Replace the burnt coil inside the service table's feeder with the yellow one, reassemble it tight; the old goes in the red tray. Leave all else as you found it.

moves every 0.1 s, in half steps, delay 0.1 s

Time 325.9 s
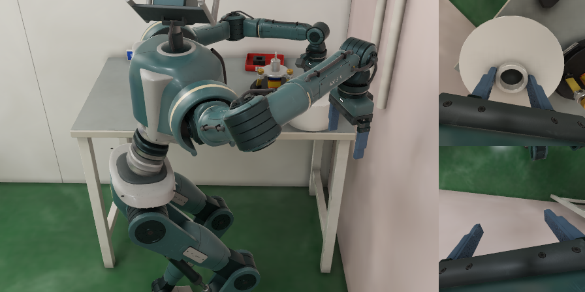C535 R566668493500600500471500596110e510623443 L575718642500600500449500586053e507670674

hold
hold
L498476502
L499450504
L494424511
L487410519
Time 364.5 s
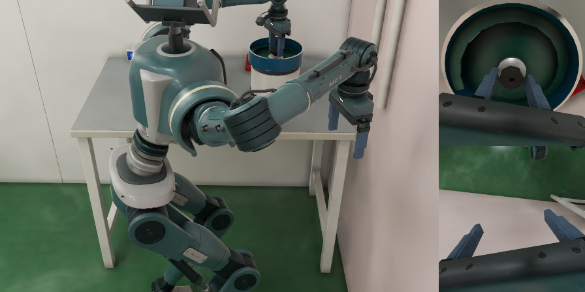C535 R566668493500600500471500596110e510623443 L546700686500600500448500586048e472654692

L498500500500390500500
L500500500500390498500
L500500500500392498500e500496500
L500500500500392500500
L500500500500404500478
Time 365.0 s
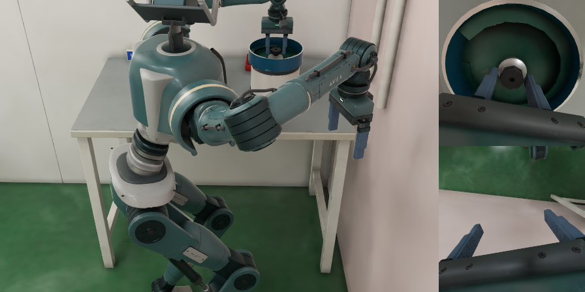C535 R566668493500600500471500596110e510623443 L546700686500600500400500498048e471653692

L500500500500462500500
L500500500500526500500
L500500500500572500500e502498500
L500500500500598500500
L500500500500606500500
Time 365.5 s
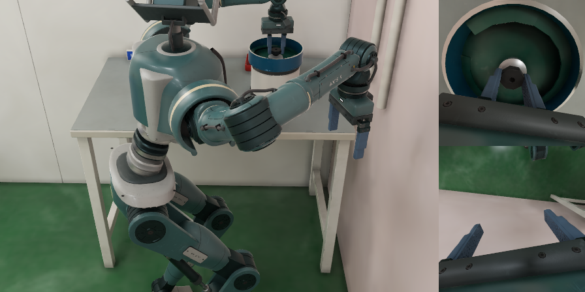C535 R566668493500600500471500596110e510623443 L546700686500600500400500505036e472653692

L500500500500608500500e502500500
L498500500500608500500
L498500500500608500500
L498500500500610502500e500500500
L498500500500608502500
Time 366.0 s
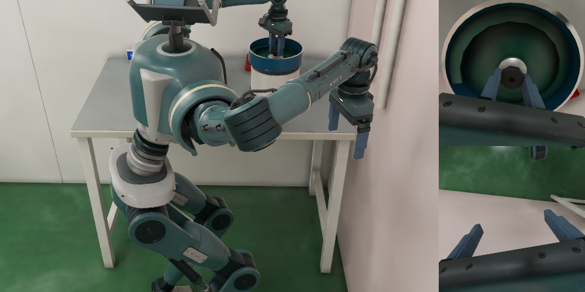C535 R566668492500600500471500596110e510623443 L547700686500600500453501589036e472654692

L498500500500608502500
L496500501500608502500e502500500
L496500503500608502500
L496500503500608502500
L496500503500608502500e500500500
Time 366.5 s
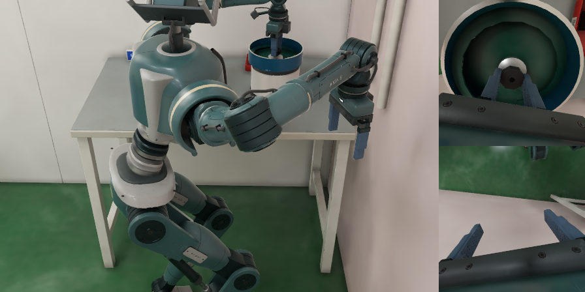C535 R566668492500600500471500596110e510623443 L547700686500600499552500585036e472654692

L496500503500608502500
L499500504500608502500
L499500504502608502500e502500500
L499500504502608502500
L499500504502608502500
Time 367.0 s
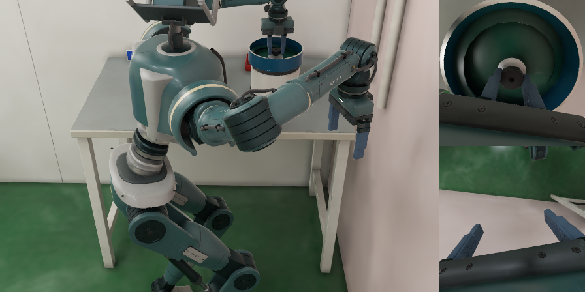C535 R566668492500600500471500596110e510623443 L546700685500600499600500499036e472655692

L499500504502608502500e502500500
L499500504502608502500
L501500504502608502500
L501500504502602500500e502498500
L501500504502564500500
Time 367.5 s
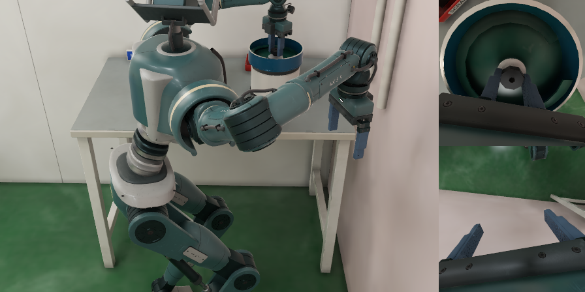C535 R566668492500600500471500596110e510623443 L546700686500600499551499414036e472655692

hold
hold
L501500504502500500500
hold
hold
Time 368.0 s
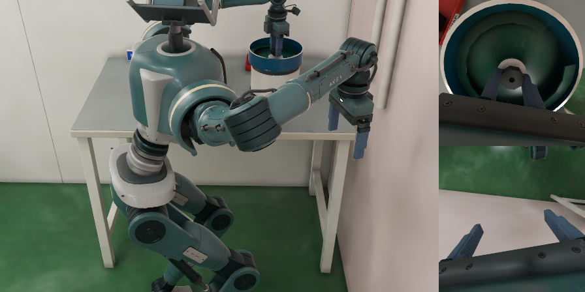C535 R566668492500600500471500596110e510623443 L546700686500600499534499406036e472655692

L500500500500500500500
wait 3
L500500502502474500513
L501500504502448500500
L501500504502422500500
L502500500500402500500
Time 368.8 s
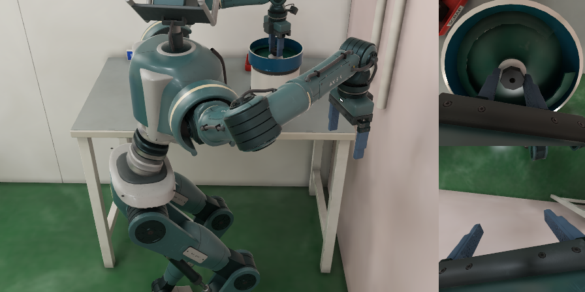C535 R566668493500600500471500596110e510623443 L546700686500600500551500414045e472655692

L502500498500392500500e504496499
L500500500500392500500
L500498500500392500500
L500500500500390500500e502496500
L500500500502390500500
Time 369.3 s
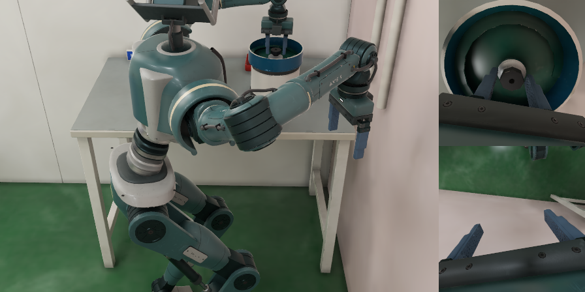C535 R566668493500600500471500596110e510623443 L546700686500600500600500496049e472655692

L500498500502390500500
L498500500500392500500e498494498
L500500498500392500500
L500498500500390500500
L500500500500390498500
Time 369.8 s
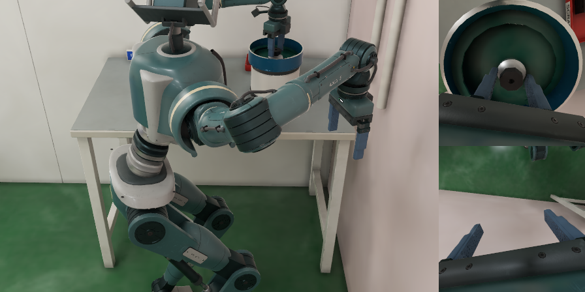C535 R566668493499600500471500596110e510624443 L546700686500600500554500584049e472654692

L500502500500390500500
L500500500500392500500e500494500
L500500500500390500500
L500500500500390498500
L500500500500390500500
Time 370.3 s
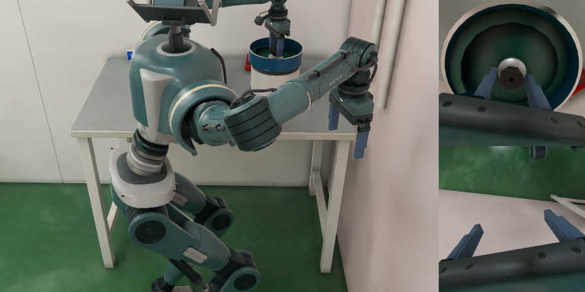C535 R566668492500600500471500596110e510623443 L546700686500600500455500589049e472653692

L500498498500392500500e502496500
L500500498500390500500
L500500500502392500500
L500500500502392500500e502496500
L502500500500402498478
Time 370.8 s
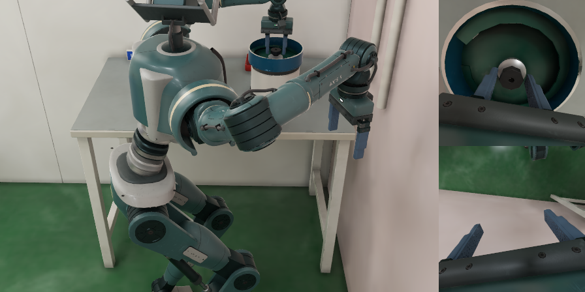C535 R566668493500600500471500596110e510623443 L546700686500600500400500506049e472654692

L500500500500460498500
L498500500500526500500
L500500500500572500500
L500500500500600502500e502494498
L500500500500610502500
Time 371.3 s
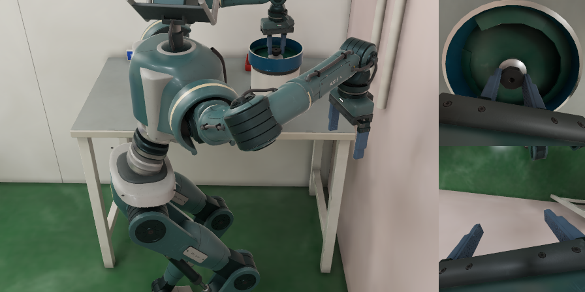C535 R566668493500600500471500596110e510623443 L546700686501600500400501491036e471654692

L500500500500610502500
L498500500500608502500
L498500500500610502500
L498500500500610502500e500496500
L498500500500610502500
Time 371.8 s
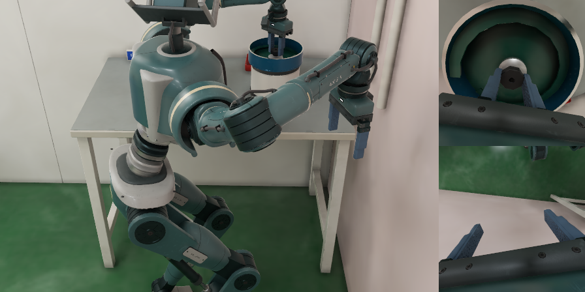C535 R566668493500600500471500596110e510623443 L546700686501600499442501581036e471654692

L498500500500608502500
L498500500500610502500
L498500500500610502500
L498500500502610502500e504498499
L498500500502610502500
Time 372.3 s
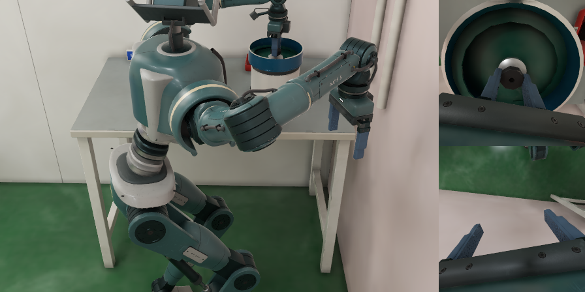C535 R566668493500600500471500596110e510623443 L546700686500600499541501591036e472655692

L498500500502610502500
L498500500502610502500
L498500500502610502500e502498500
L498500500502610500500
L498500500502610500500
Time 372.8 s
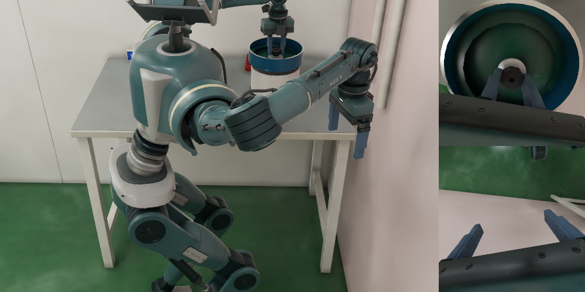C535 R566668493500600500471500596110e510623443 L546700686500600499599500511036e472655692

L500500500502608500500e502500500
L500500500502610500500
L500500500502610500500
L500500500500602500500e500500500
L500500500500562500500
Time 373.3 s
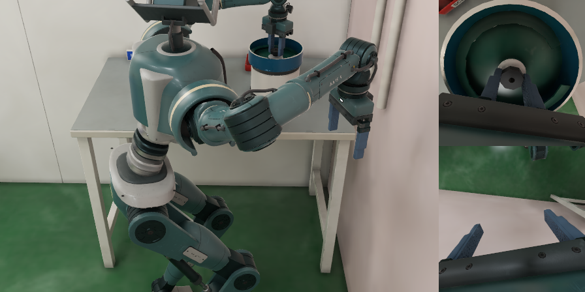C535 R566668493500600500471500596110e510623443 L546700686500600500559500419036e472655692

L500500500500522500500
hold
hold
L500500500502478500514
L500500500502450500500
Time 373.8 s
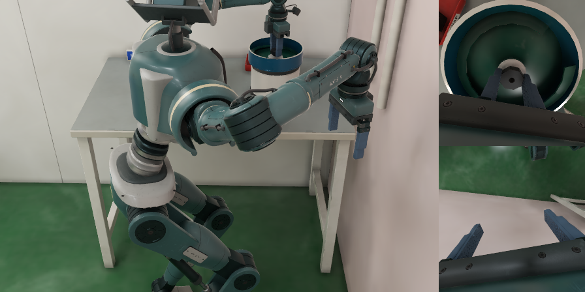C535 R566668493500600500471500596110e510623443 L546700686500600500534500406036e472655692

L500500500500428500500
L500500500500410500500e500496500
L500500500500404500500
L500500500500404498500
L500502500502402500500e498494498
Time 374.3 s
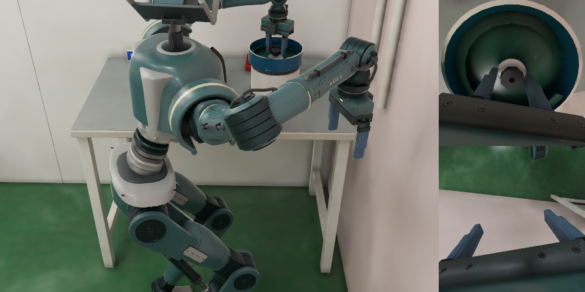C535 R566668493500600500471500596110e510622443 L546700686500600500587500450050e472655692

L500500500500402500500
L500496500500402500500
L498498500500402500500
L500502500500402500500
L500502502500402500500e500494500
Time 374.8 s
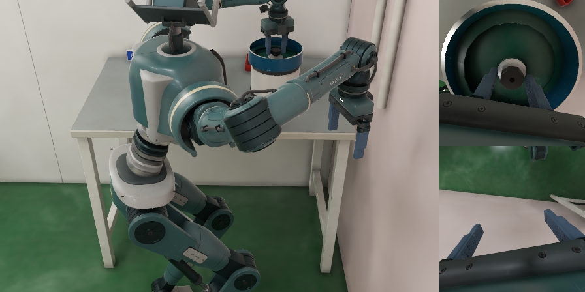C535 R566668493500600500471500596110e510623443 L546700686500600500591500540050e472655692

L500500502500402500500
L500500500500410500500
L500502500500444500500
L500500500
L500498500500498500500
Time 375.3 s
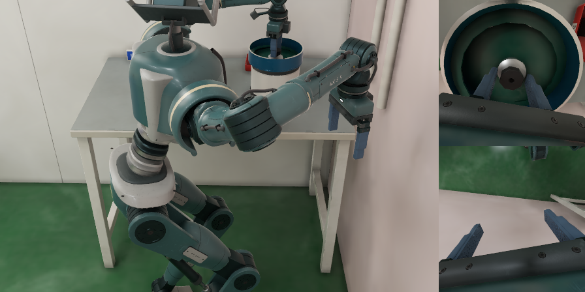C535 R566668493500600500471500596110e510623443 L546700686500600499535501594050e472654692

hold
L500500500500500500477
hold
hold
hold
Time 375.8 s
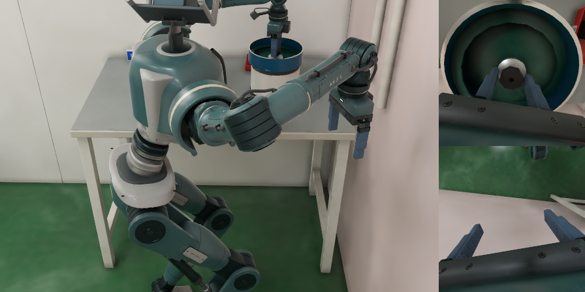C535 R566668493500600500471500596110e510623443 L546700686500600499534501594041e472654692

hold
hold
L500500500500506500500
L500500500500536500500
L500500500500570500500
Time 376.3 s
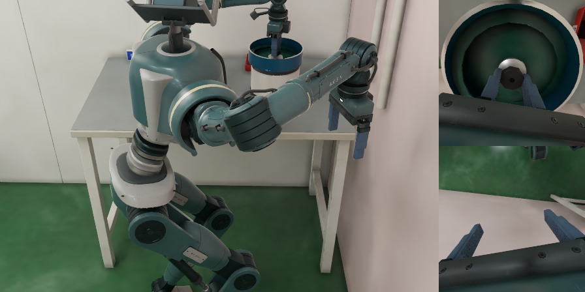C535 R566668492500600500471500596110e510623443 L546700686500600499535501594036e472654692

L500500500500586500500
L500500500500588500500e500498500
L500500500500588500500
L500500500500586500500
L500500500500588500500
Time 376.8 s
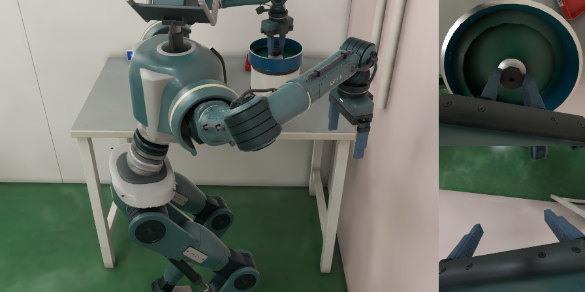C535 R566668493500600500471500596110e510623443 L546700686500600500590500543036e472655692

L500500500500582500500e502498500
L500500500500550500500
L498500500500518500500
hold
hold
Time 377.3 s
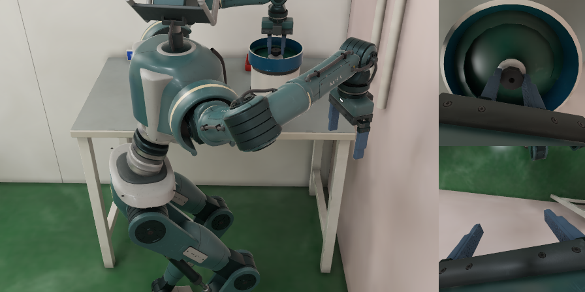C535 R566668493500600500471500596110e510623443 L546700686500600500600500490036e472655692

L500500500500502500514
hold
hold
hold
L500488500
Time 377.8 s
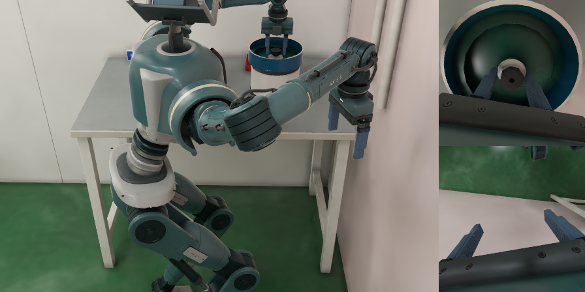C535 R566668493500600500471500596110e510623443 L546700686500600500599500489050e472655692

L500466500
L495448505500494500530
L486440513500480500500
L469440528500456500500
L448448547500426500500e460486506
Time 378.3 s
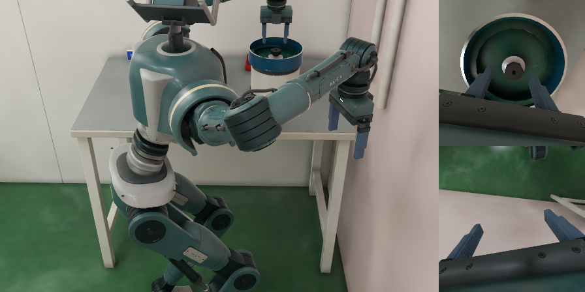C535 R566668492500600500471500596110e510623443 L544688688500600500600500500069e472652692

L434454559500408500500
L429462565500404500500
L436472559500414502500
L451480544500436502500
L470488526500458502500
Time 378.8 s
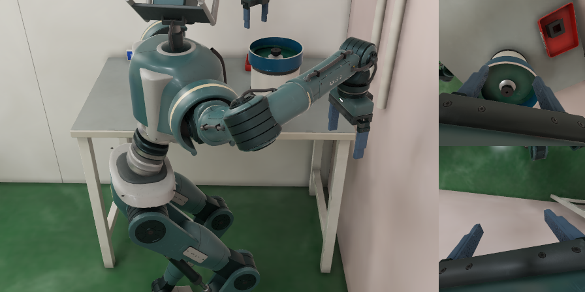C535 R566668493500600500471500596110e510623443 L527678703500600499569501572080e459652693

L488496510
L498500502502498500500
hold
L500500498500500500500
hold
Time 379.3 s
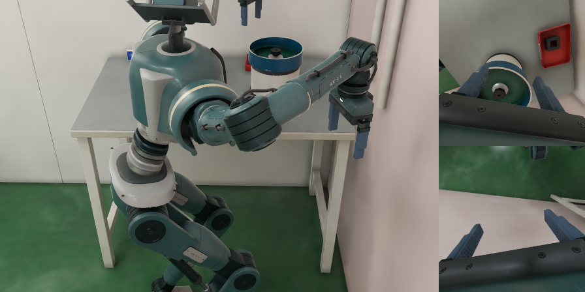C535 R566668493500600500471500596110e510623443 L524677706500600500559500581080e456652693

L500500500
hold
hold
hold
hold
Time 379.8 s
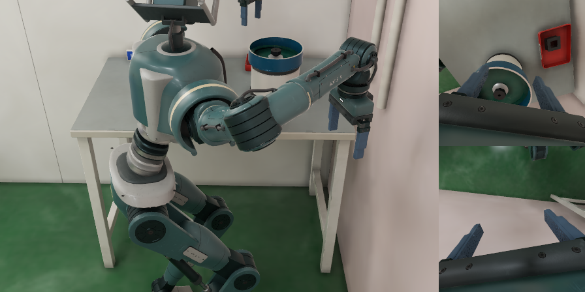C535 R566668493500600500471500596110e510623443 L524677706500600500559500581080e456652693

hold
hold
hold
hold
hold
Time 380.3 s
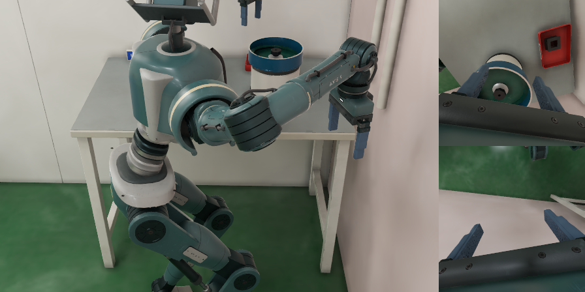C535 R566668493500600500471500596110e510623443 L524677706500600500559500581080e456652693

done
